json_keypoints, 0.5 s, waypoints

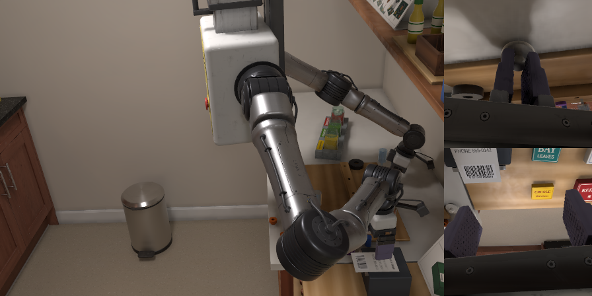R 280 -350 1067, 0 0 -100, 0 -100 0, 94. L 550 174 883, -34 6 -94, -45 -89 11, 13. Base. Camera -105 -1217 1861, 3 87 -49, 99 -8 -8
{"right": {"points": [280.2, -349.9, 1186.5, 280.1, -293.0, 1066.5, 280.3, -407.0, 1066.6]}, "left": {"points": [591.3, 167.4, 995.4, 543.2, 159.9, 884.5, 557.7, 188.9, 881.1]}, "base": [0.0, 0.0, 0.000]}

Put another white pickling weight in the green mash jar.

{"left": {"points": [569.2, 223.6, 1050.7, 527.8, 216.1, 937.4, 541.0, 242.9, 934.7]}}
